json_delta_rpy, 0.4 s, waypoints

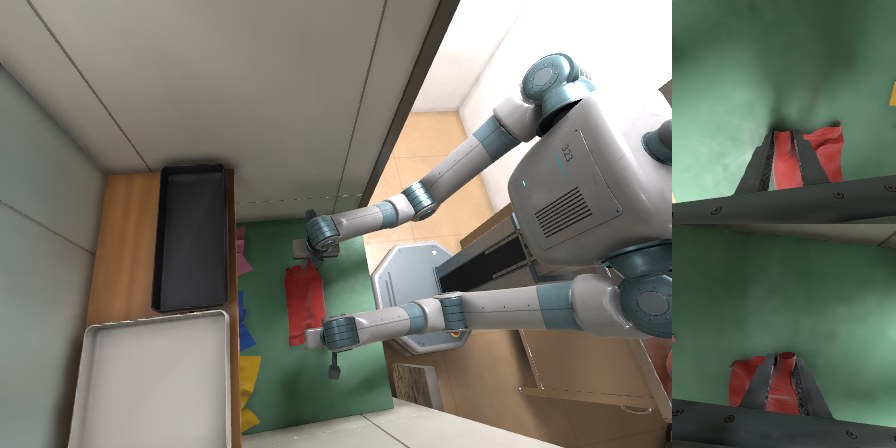R 620 -44 816, 8 2 -100, -100 0 -8, 29. L 610 189 817, 9 -4 -99, 100 1 9, 30. Base. Camera 696 257 1850, -16 -38 -91, -98 13 12

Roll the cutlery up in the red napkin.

{"right": {"position": {"x": -0.3, "y": -0.3, "z": -1.0}, "rotation": {"roll": 0.1, "pitch": -0.4, "yaw": 0.0}, "grip": 0.16}, "left": {"position": {"x": 0.3, "y": 0.2, "z": -0.1}, "rotation": {"roll": -0.2, "pitch": -0.1, "yaw": 0.0}, "grip": 0.16}, "base": {"forward": 0.3, "left": 0.0, "turn_left": 0.0}}
